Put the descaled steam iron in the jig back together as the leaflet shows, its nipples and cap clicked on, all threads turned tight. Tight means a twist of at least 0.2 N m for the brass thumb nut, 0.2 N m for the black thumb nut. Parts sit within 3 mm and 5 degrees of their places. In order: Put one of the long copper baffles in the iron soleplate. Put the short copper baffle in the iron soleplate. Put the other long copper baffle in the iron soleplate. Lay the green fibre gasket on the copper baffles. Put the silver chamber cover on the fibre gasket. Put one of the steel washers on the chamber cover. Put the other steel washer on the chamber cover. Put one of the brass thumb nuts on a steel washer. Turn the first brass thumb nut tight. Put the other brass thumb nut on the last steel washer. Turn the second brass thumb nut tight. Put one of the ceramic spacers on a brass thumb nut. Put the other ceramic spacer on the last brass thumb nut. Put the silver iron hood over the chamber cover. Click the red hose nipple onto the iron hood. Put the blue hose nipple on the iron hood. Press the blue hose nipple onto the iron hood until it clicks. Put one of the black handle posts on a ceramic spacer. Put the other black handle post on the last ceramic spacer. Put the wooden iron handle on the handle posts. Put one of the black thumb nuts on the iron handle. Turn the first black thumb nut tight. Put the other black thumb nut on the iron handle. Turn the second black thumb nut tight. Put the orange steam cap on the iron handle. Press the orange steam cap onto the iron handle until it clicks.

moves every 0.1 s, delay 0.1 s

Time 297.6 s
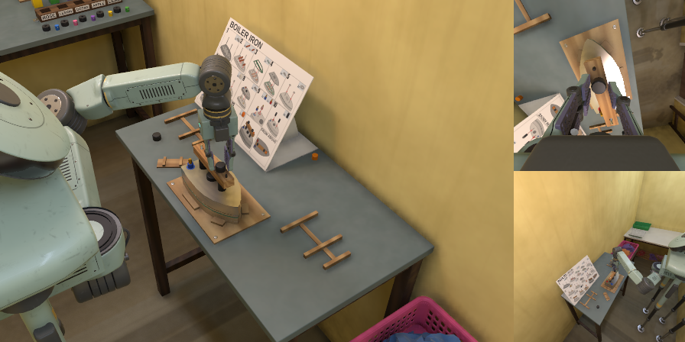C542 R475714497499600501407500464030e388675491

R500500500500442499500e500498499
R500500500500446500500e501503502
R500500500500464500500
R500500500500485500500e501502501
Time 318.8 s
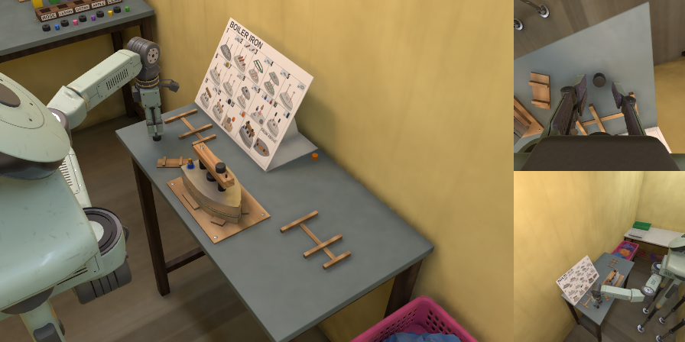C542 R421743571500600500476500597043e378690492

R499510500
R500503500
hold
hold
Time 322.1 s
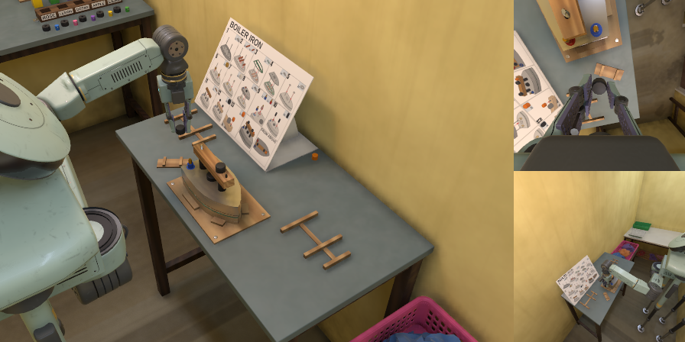C542 R448715536500600501409500459025e376676486

R523480471500461500500e510500505
R521480473500460500500e510499505
R520482475500461499500e511499505
R516485479499464499500e510497504
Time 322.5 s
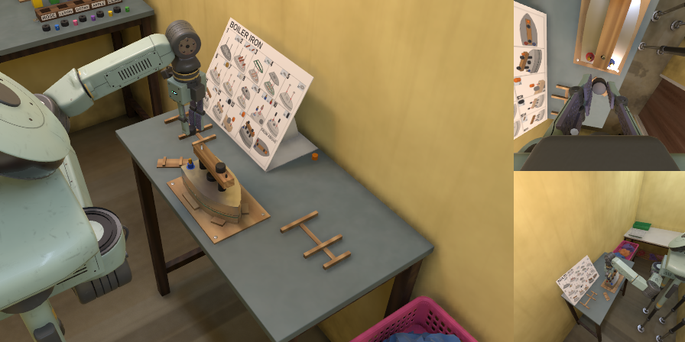C542 R457706524499600501445501416025e381675488

R512489484499469500500e509497503
R508493490500476500500e506501504
R504497496500484500500e503502502
R501499499500491500500
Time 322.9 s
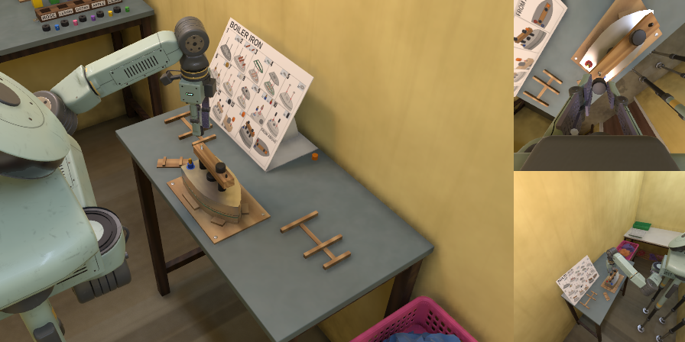C542 R461702518499600501479501402025e383675489

R500500500
hold
hold
hold
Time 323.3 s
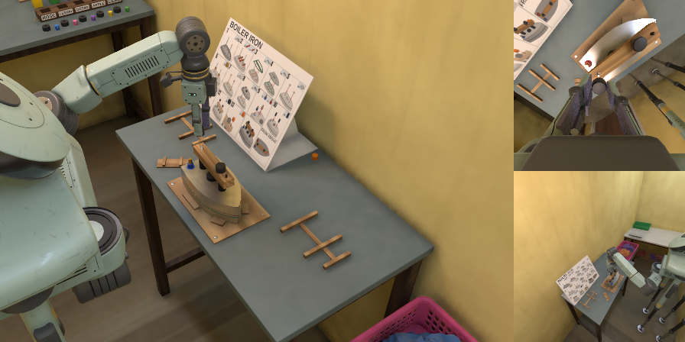C542 R461702518499600501487501401025e383675489

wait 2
R501511501e496500498
R502521501e495502499
R502524501e494500497
R501520500e494501498
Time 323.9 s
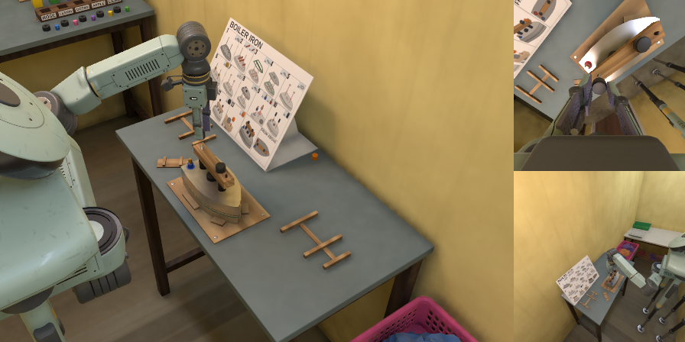C542 R462706518499600501487501401025e382675488

R500516500
R500512500
R500508500
R500503500
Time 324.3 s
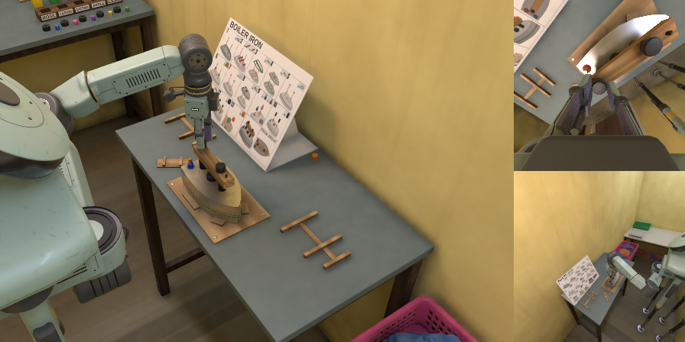C542 R462713518499600501487501401026e381676488

hold
hold
R500501500500524500500
R500501500499549500500
R500501499499561500500e500509504
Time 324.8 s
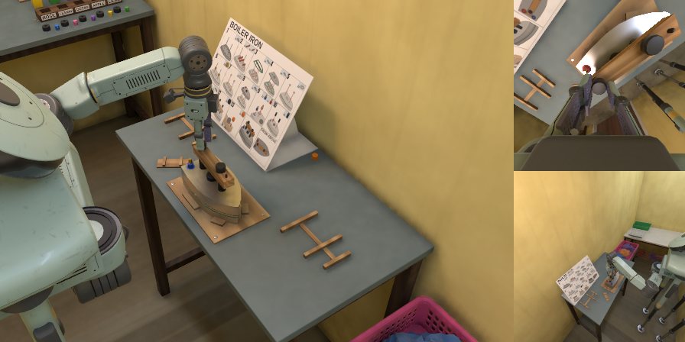C542 R462714518499600501477501403025e381677489

R500501499499561500500
R499501500500562500500e499500499
R499501500500561500500
R499501500500560501500e498498498
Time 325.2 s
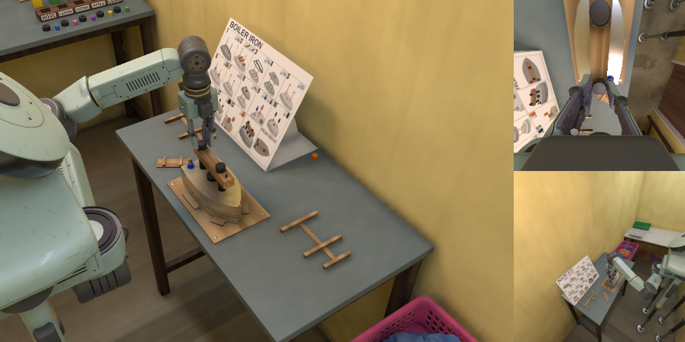C542 R462714518500600501406500466025e380681490

R499501500499561501500e501501501
R499501500499562501500e499497498
R499501500500561501500e499499499
R499501501500563501500e499497498
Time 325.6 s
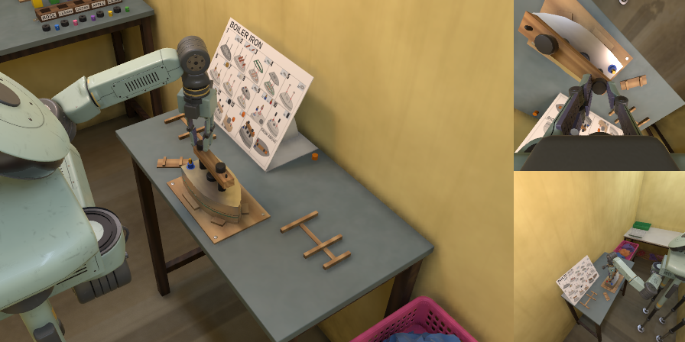C542 R461714518500600500408500539025e380680490

R500501501500563501500e501501501
R500501501500562501500e501499500
R500501501500562501500e501501501
R500501501500561501500e500499500
